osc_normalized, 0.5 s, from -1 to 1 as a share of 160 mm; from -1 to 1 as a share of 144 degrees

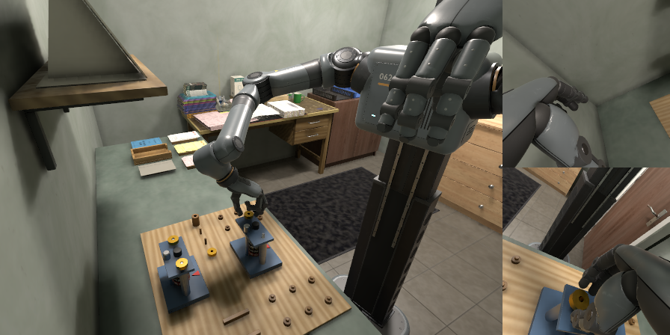R 487 -228 157, 1 1 -100, -86 52 0, 31, tips 17 23 123, 26 70 124, 6 70 124, -13 40 67. L 580 181 586, 0 0 -100, -100 -1 0, 96, tips 17 13 122, 29 -106 123, 6 -107 125, -18 -107 121. Base. Camera 918 281 674, -57 -66 -48, -76 65 1

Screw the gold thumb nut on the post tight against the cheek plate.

[-0.001, 0.002, -0.024, -0.004, -0.002, 0.346, 0.36, 0.000, 0.000, 0.000, 0.000, 0.000, 0.000, 0.000, 0.000, 0.000, 0.000, 0.000, 0.000, 0.000, 0.000, 0.000, 0.000, 0.000, 0.000, -1.00, 0.000, 0.000, 0.000, 0.000, 0.000, 0.000, 0.000, 0.000, 0.000, 0.000, 0.000, 0.000, 0.000, 0.000, 0.000]
